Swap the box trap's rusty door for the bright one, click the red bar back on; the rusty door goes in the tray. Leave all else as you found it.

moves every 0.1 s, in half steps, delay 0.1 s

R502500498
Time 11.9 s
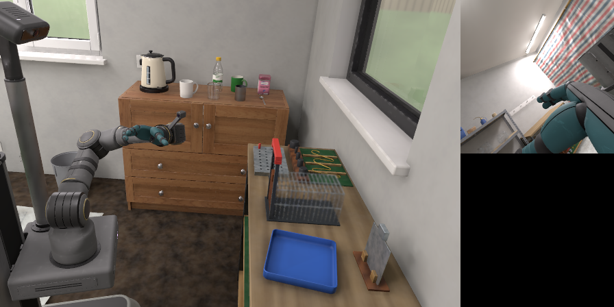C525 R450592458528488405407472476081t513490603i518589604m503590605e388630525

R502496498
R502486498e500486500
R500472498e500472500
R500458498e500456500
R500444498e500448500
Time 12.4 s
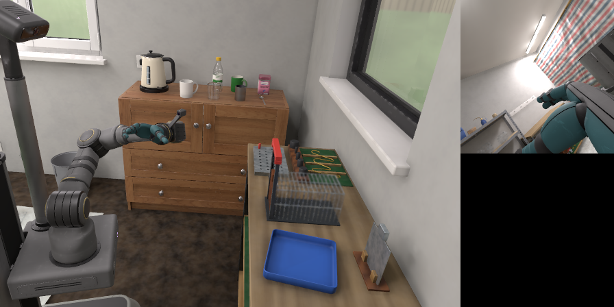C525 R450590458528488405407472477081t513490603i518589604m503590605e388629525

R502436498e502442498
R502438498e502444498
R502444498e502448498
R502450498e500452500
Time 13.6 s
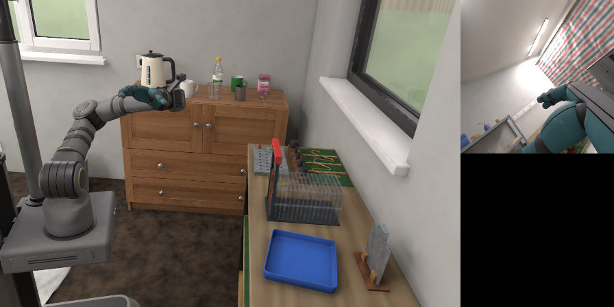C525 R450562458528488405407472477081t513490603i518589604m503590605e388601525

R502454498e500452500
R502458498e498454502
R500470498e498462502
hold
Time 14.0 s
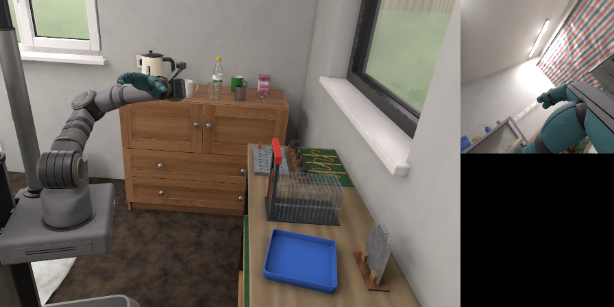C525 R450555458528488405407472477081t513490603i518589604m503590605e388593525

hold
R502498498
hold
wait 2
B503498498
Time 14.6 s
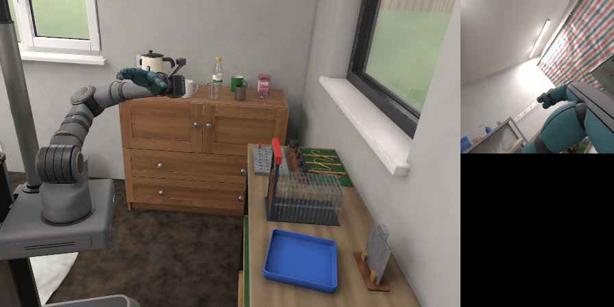C525 R450554458528488405407472477081t513490603i518589604m503590605e388592525

B511493493
B522486487
B532479481
B539474475
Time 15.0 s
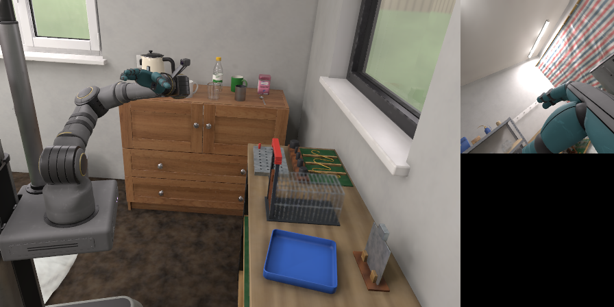C525 R454553455526488404406472478081t513490603i518589604m503590605e394592523

B545469471
B551466468
B554464466
B554463466
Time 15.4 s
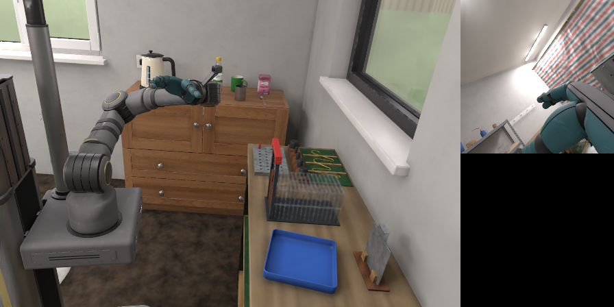C525 R475553440518488402405472486081t513490603i518589604m503590605e421592513

B553464467
B550466469
B544470472
B537475476
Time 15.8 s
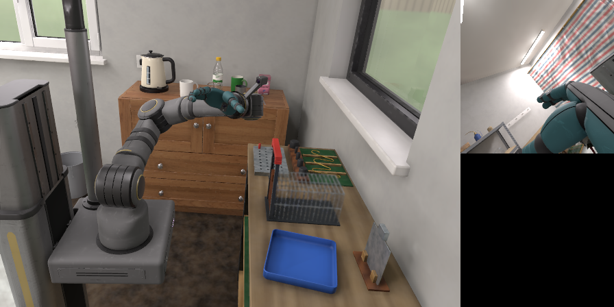C525 R499554419508488401404472496081t513490603i518589604m503590605e451592498

B529481482
B519488488
B509494494
hold
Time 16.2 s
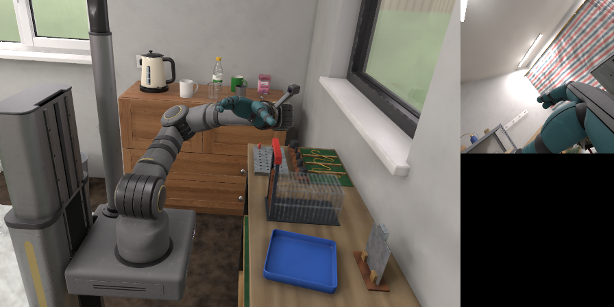C525 R511554407502488401404472501081t513490603i518589604m503590605e468592488

hold
hold
hold
hold
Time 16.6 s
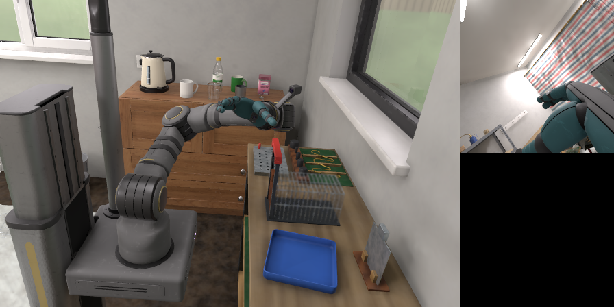C525 R511553406502488401404472502081t513490603i518589604m503590605e468592487

Re506512504
Re514526506
Rt500501500i500499500m500499500e520538508
R506496512506494506500t500506501i500494501m500493500e500538514
R509492534514484516500t500511501i500488501m500488500e470516514
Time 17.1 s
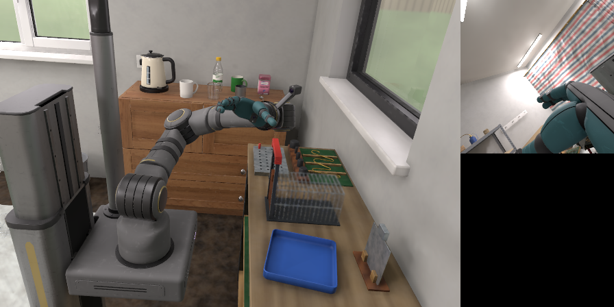C525 R511553406502488401404472502081t513490603i518589604m503589605e470595488

R513490552522478524500t500515501i500486501m500488500e442498513
R515490558524474530500t500513500i500488500m500488500
R515492558523474532500t500511500i500489500m500488500
R515492558521472532500t500502500i500499500m500499500
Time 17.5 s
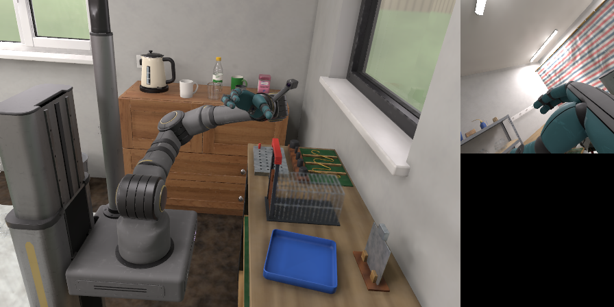C525 R513553414513499401409461488058t513504605i518574606m503576605e463597490

R515496556519474534500t501515498i500491499m500495499
R515498554517474536500t500503500i500497500m500497500
R517500552515474536500t500503500i500496500m500495500
R517502550515474536500t500504500i500496500m500498500
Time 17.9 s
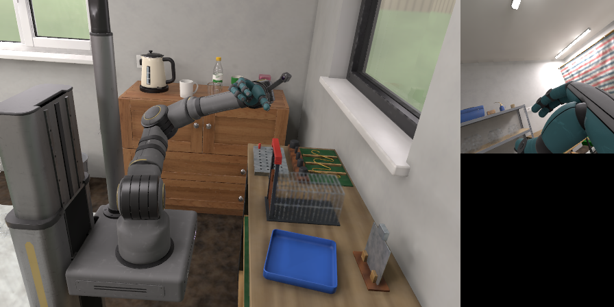C525 R516552424528514405421446469040t513515604i518565605m503569605e451593490

R515504550513474538500t500499500i500499500m500498500
R515508548511474538500i500501500
R515510546509474540500e458486487
R513508538507478534500e470498494
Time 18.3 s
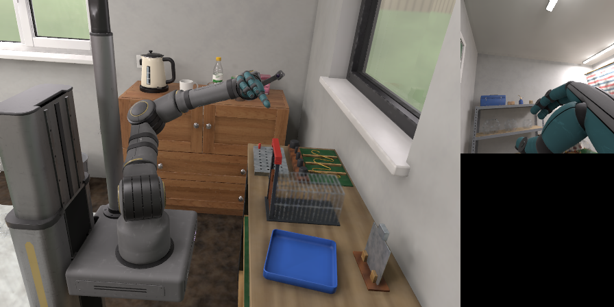C525 R519553433537529412441434454038t513514604i518564605m504566605e443589487

R510506524506486522500e484502498
hold
hold
hold
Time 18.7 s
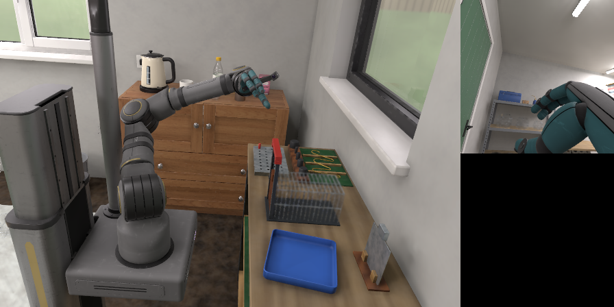C525 R520555439540538417457428446040t513513604i518566605m504566605e439588486

hold
hold
R502498496
R504498494
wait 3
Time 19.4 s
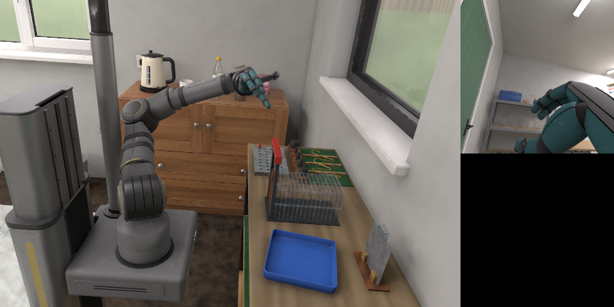C525 R521555439540538417457428446040t513513604i518566605m504566605e439588486

hold
R500500496e502512506
Re510530516
Re516538520
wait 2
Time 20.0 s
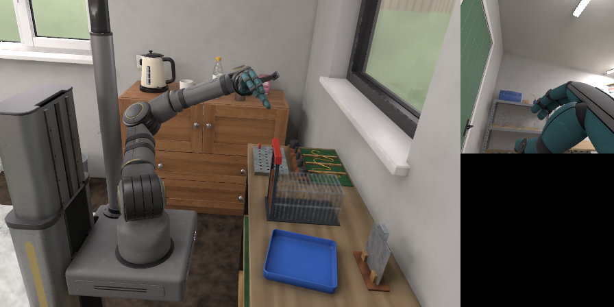C525 R521555439540538417457428446040t513513604i518566605m504566605e441592488

hold
hold
B500500502
B500500513
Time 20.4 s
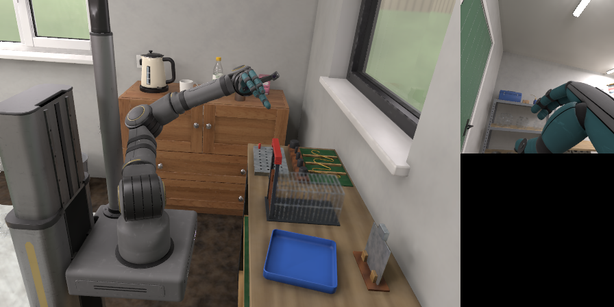C525 R521555439540538417457428446040t513513604i518566605m504566605e441593489

B500500530
B500500546
B500500557
B500500561
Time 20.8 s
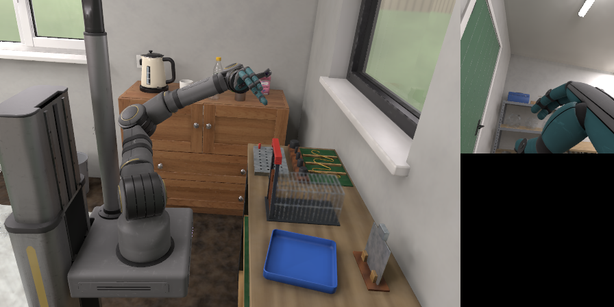C525 R519555449550538423464428441040t513513604i518566605m504566605e434593489

B500500558
B500500549
B500500535
R504500498 B500500517
